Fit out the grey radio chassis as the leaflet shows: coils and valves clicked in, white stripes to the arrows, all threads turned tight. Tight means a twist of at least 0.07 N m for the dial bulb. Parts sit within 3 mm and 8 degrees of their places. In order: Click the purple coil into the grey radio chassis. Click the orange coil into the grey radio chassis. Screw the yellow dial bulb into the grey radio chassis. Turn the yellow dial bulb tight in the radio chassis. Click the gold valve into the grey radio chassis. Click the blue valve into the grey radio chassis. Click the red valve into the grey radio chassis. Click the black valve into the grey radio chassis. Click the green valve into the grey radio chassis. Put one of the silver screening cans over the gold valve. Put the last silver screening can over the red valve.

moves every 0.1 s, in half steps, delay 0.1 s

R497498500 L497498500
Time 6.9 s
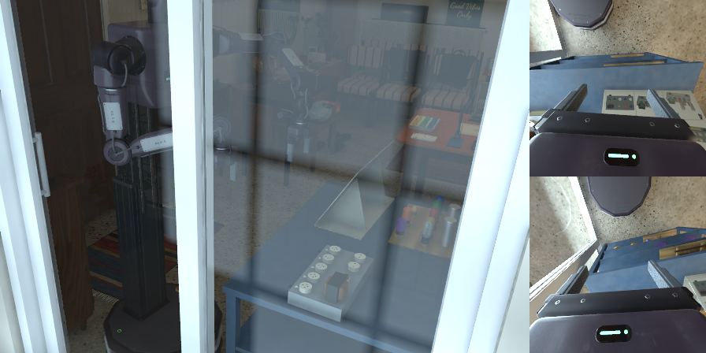C523 R474679643500600500557500582110e387650647 L543676709500600500557500582110e518578772

B500501495
B501502482
B502504465
B502506450
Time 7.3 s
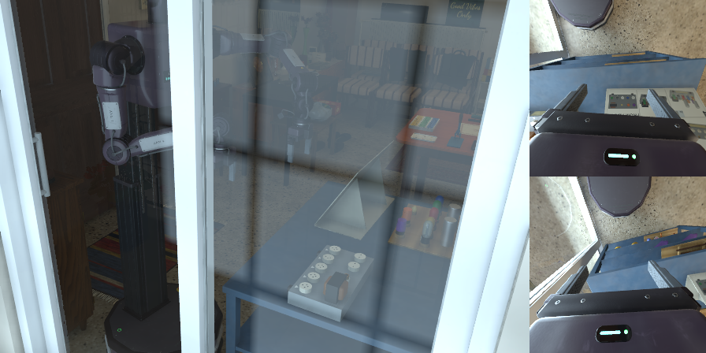C523 R473678642500600500559500581110e386650648 L544676706500600500559500581110e520578770

B502507440
B503508436
B503508437
B502507442
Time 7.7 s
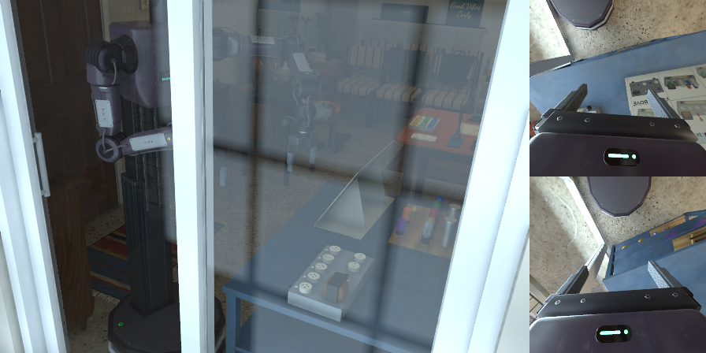C523 R462678631500600500574500567110e379650654 L544676680500600500574500567110e532578751

B502505453
B502504467
B501502484
R497500500 B501504492
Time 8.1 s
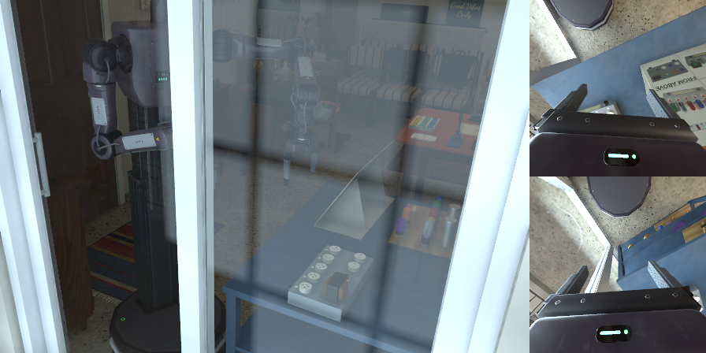C523 R454678625500600500582500557110e374650659 L542676664500600500582500557110e540578733

B504512486
B507523472
B511533459
B514540449
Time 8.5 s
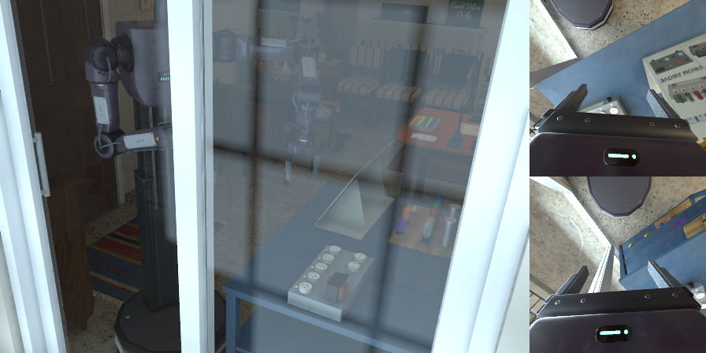C523 R455678625500600500585500552110e377650663 L545675658500600500585500552110e546578728

L504502501 B517546441
B518549436
B519551434
B519550434
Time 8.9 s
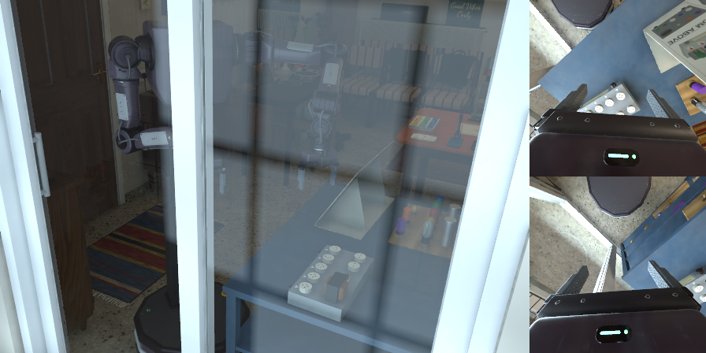C523 R462679622500600500593500536110e390650674 L556676639500600500593500536110e568578708

B518547437
B516543444
B513537452
B510529462
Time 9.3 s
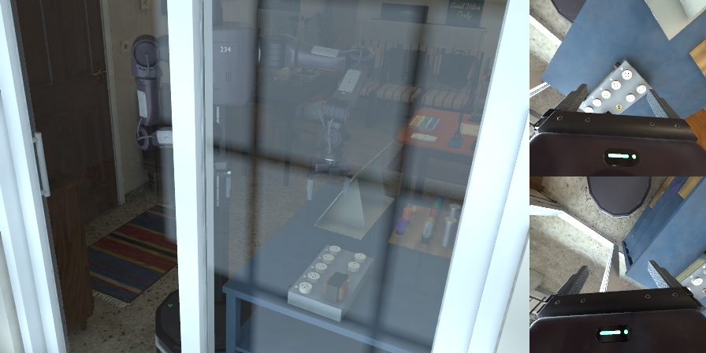C523 R465679619500600500598500520110e406650683 L561676620500600500598500520110e587578682

B507519474
B503509488
hold
hold
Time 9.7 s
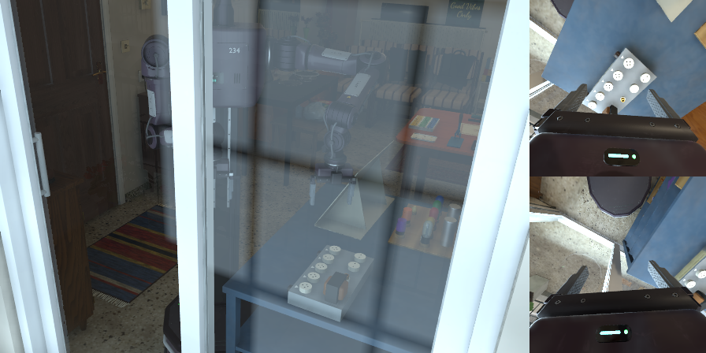C523 R467679617500600500599500511110e413650686 L563676610500600500599500511110e594578670

hold
hold
hold
hold
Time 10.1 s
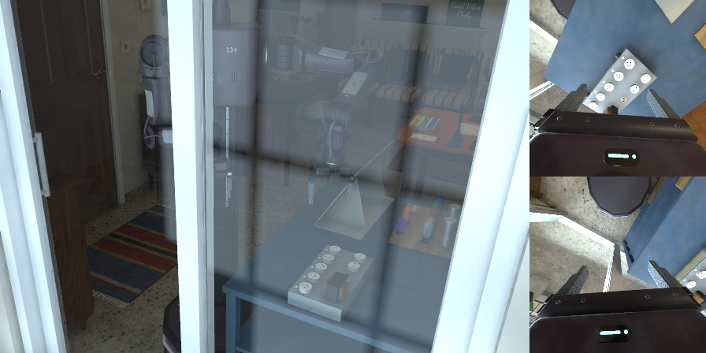C523 R466678618500600500599500512110e413650686 L562675610500600500599500511110e593578671

hold
hold
hold
L517502514500500500460
